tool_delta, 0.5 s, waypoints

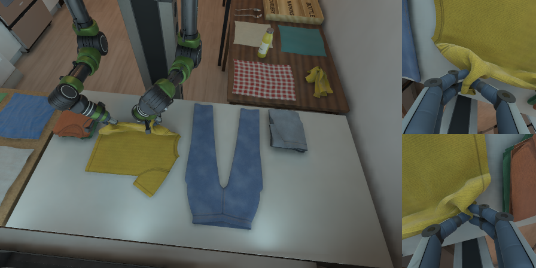R -391 774 485, 1 96 28, -95 -7 30, 0, tips 0 -6 141, 12 6 144, -12 6 144. L -188 732 462, 4 96 28, -99 9 -14, 0, tips 0 7 143, 12 -8 145, -12 -7 145. Base. Camera 838, 3 88 48, 100 -3 0

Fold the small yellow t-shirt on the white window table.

R524493504498488506500t500520488i500482491m500483492 L557512508502488497500t500492496i500509496m500507497 B500500500
